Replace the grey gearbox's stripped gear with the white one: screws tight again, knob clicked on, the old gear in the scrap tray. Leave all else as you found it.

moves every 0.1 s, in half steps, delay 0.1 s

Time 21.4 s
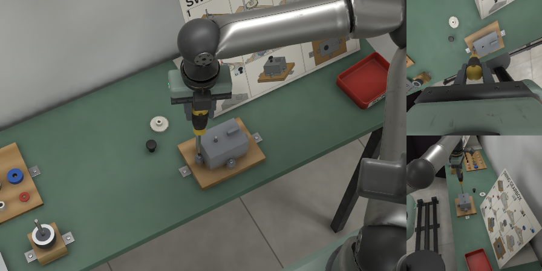C560 R503782425500600501600500492031e592714428

R502500500500612500500
R502500500500612500500e489450457
R500498500500612500500
R500498500500610500500
R500500500500610500500e480456451
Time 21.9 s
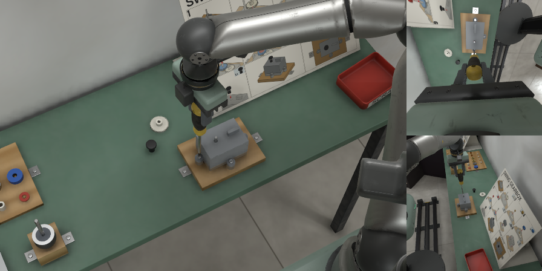C560 R503782425501600500540500408031e589699415

R500500500500612500500
R500500500500612500500e478462451
R500498498500612500500
R500500500500612498500e476468451
R500500500500610498500
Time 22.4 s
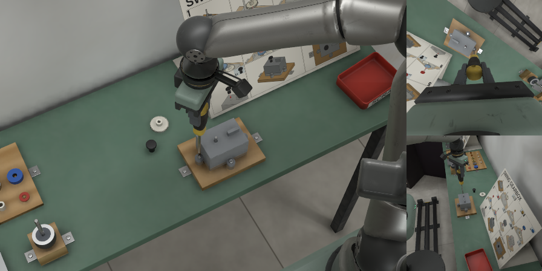C560 R503782425501600499439500421031e582689401

R500500500502610500500e476476455
R500498500502612500500
R500500500500612500500
R500500500500610502500e482484466
R502500500500612500500
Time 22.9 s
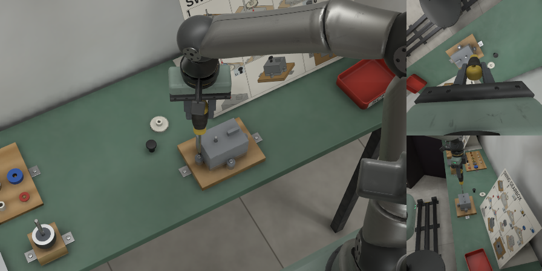C560 R503782425500600499401500515031e576683390

R500500500500612500500
R498500500502604500500
R500510500502564500500
R500518500500514500500e500506512
R500514502500456500500e510510525
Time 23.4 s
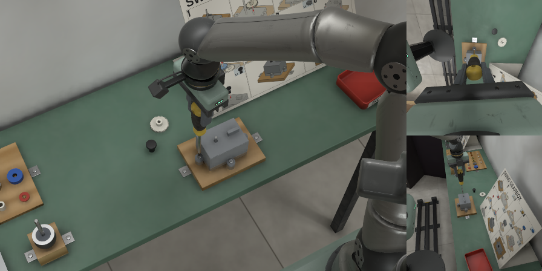C560 R503784425499600500443500582031e573682386

R502508500500410500500
R502508500500390500500
R502508500500386500500e518516537
R500508502500386500500
R500508502498386498500
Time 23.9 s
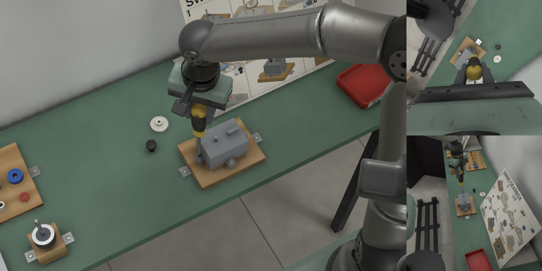C560 R503784425500600499400500510031e577685394

R500508500500386498500e522526549
R502508500500384500500
R504508501498386500500
R502508502498386500500e525536555
R502508502500386498500e524542559
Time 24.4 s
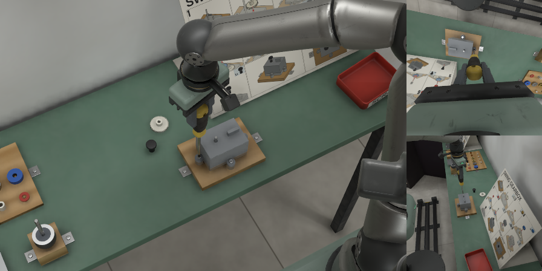C560 R503784425501600500444500417031e584692406

R502508502500386498500e524546559
R502508502500386500500
R500508502498386500500
R500508502498386498500e517552554
R500508500500384500500e515556554
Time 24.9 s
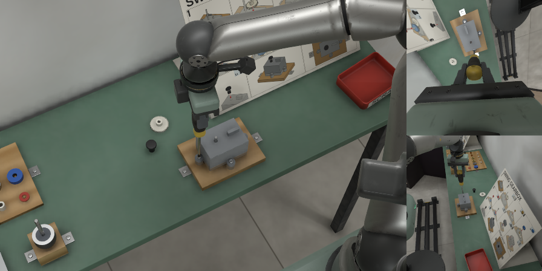C560 R503784425501600501545500411031e589704420

R502508500498384500500e516558550
R500508502498386500500e512560547
R500508500498386500500e509560543
R500508500498386500500e507558539
R502508500498386500500e506560537
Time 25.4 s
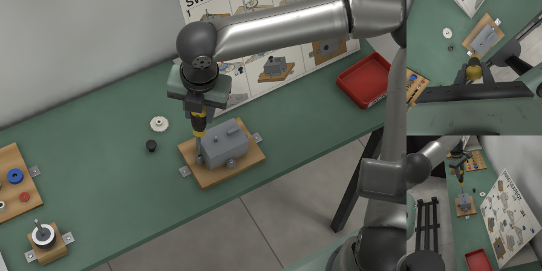C560 R503784425500600502600500497031e592718431

R502508500498392500500e504556534
R502508500498432500500e501536520
R500508500498476498500e499516508
Re499508504
hold
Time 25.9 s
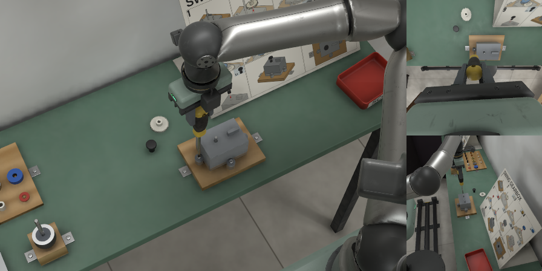C560 R503784425499600502583500555031e593725435

R502506500500498500500
R502496500
R502488500500506500500
R500486500500546500500
R500492500500590500500e498456474
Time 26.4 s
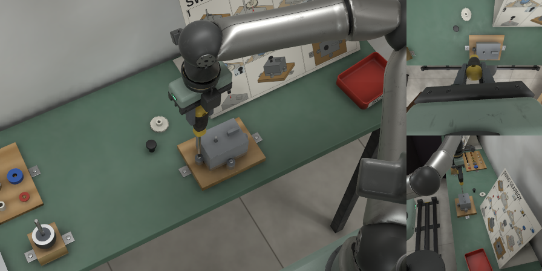C560 R503782425499600502587500550031e593722433

R500496500500608500500e497450468
R500498500500612500500
R500498500500612500500e491446461
R500498502500612500500
R500500502500612500500e489450457
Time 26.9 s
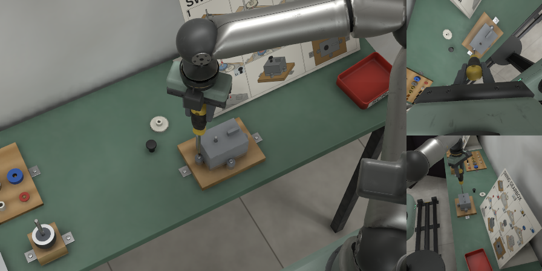C560 R503782425501600501587500451031e591708423

R500500500500612500500
R500500500500612500500e482454452
R502500498502612500500
R502500498500610500500e480458451
R500498500500610500500
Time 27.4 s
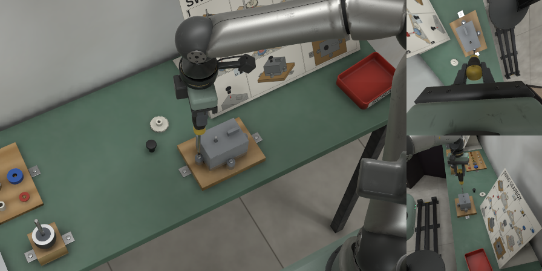C560 R503782425502600500499500400031e586695410

R500500502500612500500e476466453
R500500498500612500500
R500500500500612500500e476472453
R500498500500612500500
R500498500500612500500e479480459
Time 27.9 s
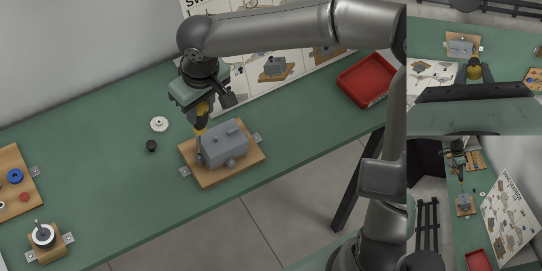C560 R503782425501600498412500453031e580686396

R500500500502610500500
R500500500500612500500
R500498500500612500500e483488468
R500500500500612500500
R500502500500604500500
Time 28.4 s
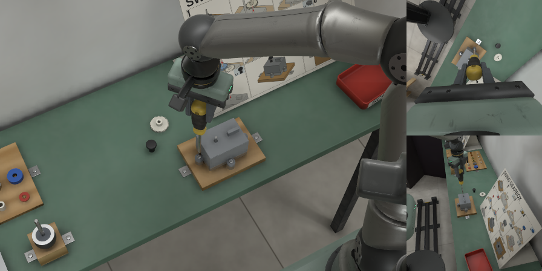C560 R503782425499600498417500555031e574682387

R500510500502564500500
R500518502502514500500
R500514500500456500500e508508525
R502508500500410500500
R502508502500390500500
